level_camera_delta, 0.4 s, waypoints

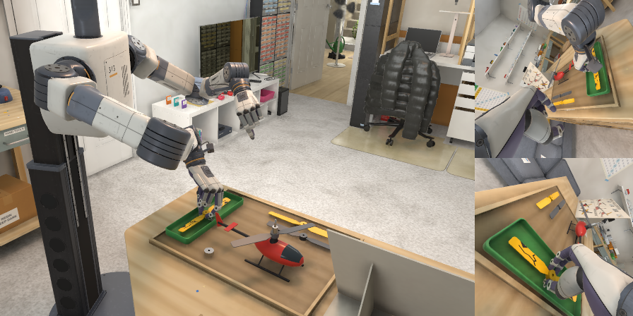R -73 671 1055, -17 96 -24, 83 1 -56, 14, tips 15 32 124, 23 62 125, 6 61 125, -10 43 56, -22 42 51. L 60 501 1255, 38 91 -19, 5 19 98, 16, tips 15 -25 124, 15 -69 125, 7 -43 73, -10 -41 65, -21 -39 59. Base. Camera 1521, 1 42 91, 100 -3 0

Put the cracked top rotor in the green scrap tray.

R500500500500499500505t501496500i500504500m500503500r500499500l501499500 L500500500500500500501t500501500i500500500m500500500r500500499l500500500 B500500500
